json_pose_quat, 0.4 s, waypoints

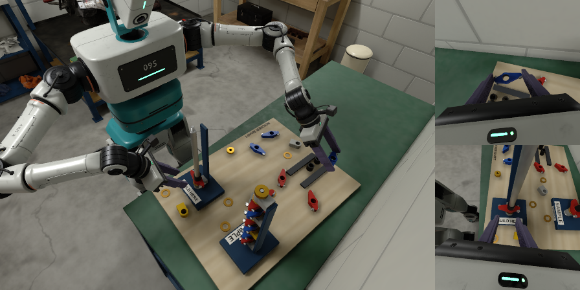R 402 -101 121, 9 58 -81, 99 -15 0, 46. L 693 341 140, 64 23 -74, 34 -94 0, 80. Base. Camera 832 -311 835, -49 43 -76, 66 76 1
{"right": {"position": [0.402, -0.101, 0.121], "rotation": [0.202, -0.721, -0.620, -0.234], "gripper": 0.046}, "left": {"position": [0.693, 0.341, 0.140], "rotation": [0.063, -0.918, -0.161, -0.357], "gripper": 0.080}, "base": [0.000, 0.000, 0.000]}

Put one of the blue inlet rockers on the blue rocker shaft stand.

{"right": {"position": [0.419, -0.112, 0.110], "rotation": [0.261, -0.542, -0.779, -0.179]}, "left": {"position": [0.644, 0.274, 0.217], "rotation": [-0.027, -0.930, 0.069, -0.360], "gripper": 0.070}}
